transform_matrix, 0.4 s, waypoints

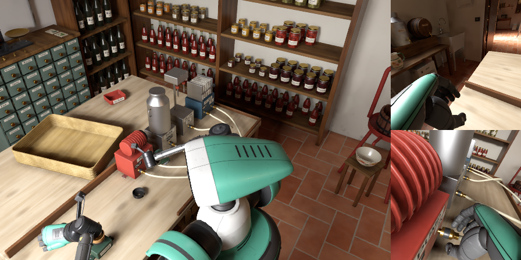R 606 -289 44, 38 -10 -92, 1 -99 11, 31, tips 15 24 124, 21 70 126, 4 70 125, -13 70 122, -27 72 109. L 508 302 219, 49 -23 -84, -60 -78 -14, 32, tips 15 -23 125, 21 -70 125, 4 -70 125, -12 -70 122, -27 -73 109. Base. Camera -273 562 1192, 47 -63 -61, -81 -59 0
right matrix: 0.923 0.012 0.384 0.606 0.053 -0.994 -0.096 -0.289 0.380 0.109 -0.919 0.044; gripper: 0.031; thumb: 0.015 0.024 0.124; index: 0.021 0.070 0.126; middle: 0.004 0.070 0.125; ring: -0.013 0.070 0.122; little: -0.027 0.072 0.109
left matrix: 0.625 -0.604 0.494 0.508 -0.578 -0.784 -0.226 0.302 0.524 -0.144 -0.839 0.219; gripper: 0.032; thumb: 0.015 -0.023 0.125; index: 0.021 -0.070 0.125; middle: 0.004 -0.070 0.125; ring: -0.012 -0.070 0.122; little: -0.027 -0.073 0.109
base: 0.000 0.000 0.000

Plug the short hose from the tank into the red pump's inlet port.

right matrix: 0.916 0.044 0.399 0.606 0.028 -0.999 0.046 -0.291 0.401 -0.031 -0.916 0.045; thumb: 0.016 0.024 0.125; little: -0.028 0.071 0.110
left matrix: 0.625 -0.604 0.495 0.508 -0.578 -0.784 -0.226 0.302 0.524 -0.145 -0.839 0.219; middle: 0.004 -0.071 0.125
